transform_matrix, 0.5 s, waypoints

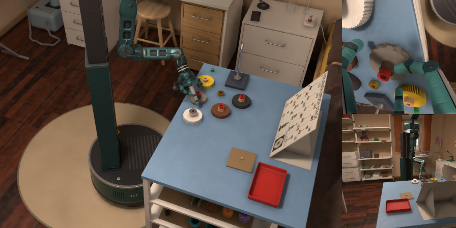R 359 -99 31, 28 -9 -96, -17 97 -15, 87, tips 0 -77 153, 0 0 137, -67 39 153. Base. Camera 2 -1736 1545, 10 70 -70, 99 -14 1
matrix: -0.946 -0.169 0.275 0.359 -0.201 0.975 -0.095 -0.099 -0.252 -0.145 -0.957 0.031; gripper: 0.087; thumb: 0.000 -0.077 0.153; index: 0.000 0.000 0.137; middle: -0.067 0.039 0.153
base: 0.000 0.000 0.000

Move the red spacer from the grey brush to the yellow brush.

matrix: -0.936 -0.330 0.121 0.377 -0.336 0.941 -0.032 -0.103 -0.103 -0.070 -0.992 0.085; gripper: 0.078; thumb: 0.000 -0.052 0.152; index: 0.025 0.014 0.153; middle: -0.049 0.028 0.153
